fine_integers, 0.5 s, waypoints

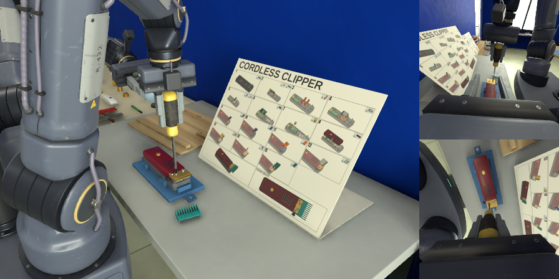R 325 -58 191, 0 0 -100, 98 -18 0, 29. L 355 103 214, 0 -97 -26, -100 0 0, 42. Base. Camera 17 -665 469, 50 74 -44, 82 -57 -3
32532,-5805,19071,24070,20150,7,2880,35481,10262,21448,14031,-13989,10775,4155,0,0,0

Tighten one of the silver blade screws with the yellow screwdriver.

32742,-5897,18718,31036,4764,-7,1180,35516,10237,21447,14100,-14009,10707,4155,2,-4,4
